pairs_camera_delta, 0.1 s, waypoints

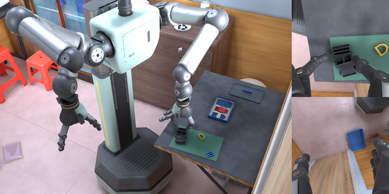R -241 137 1118, 4 74 67, 71 -49 51, 126, tips 0 -75 145, 23 74 147, 0 74 147, -23 74 147. L 174 141 1523, 4 74 67, 86 32 -40, 48, tips 0 33 145, 23 -103 128, 0 -32 147, -23 -103 129. Base. Camera 1972, -4 -75 -66

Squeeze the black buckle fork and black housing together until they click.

R: position x=+1 y=+0 z=+0 rotation rx=-0.1 ry=+0.0 rz=+0.0 | L: position x=+0 y=+3 z=-6 rotation rx=+0.9 ry=+16.9 rz=+15.0 grip=+21 thumb thumb_x=+0 thumb_y=+11 thumb_z=+0 index index_x=+0 index_y=+2 index_z=+1 middle middle_x=+0 middle_y=-10 middle_z=+0 ring ring_x=+0 ring_y=+1 ring_z=+1 | base forward=+0 left=+0 turn_left=+0.0
